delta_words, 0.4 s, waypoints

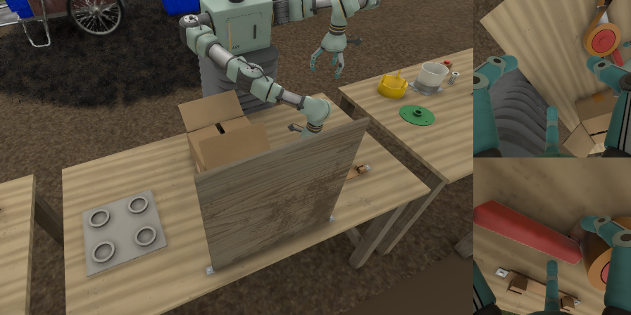R 280 891 835, 0 100 0, 85 0 52, 119, tips 0 -102 134, 44 25 147, -44 25 147. L 363 633 1081, 0 100 0, 42 0 -91, 99, tips 0 57 147, 50 -29 147, -51 -29 146. Base. Camera 921, -2 73 68, 100 2 0

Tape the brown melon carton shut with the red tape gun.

R close 9t500500500i493496500m506496500 L right 0t500500500i500500500m500499500 B500500500
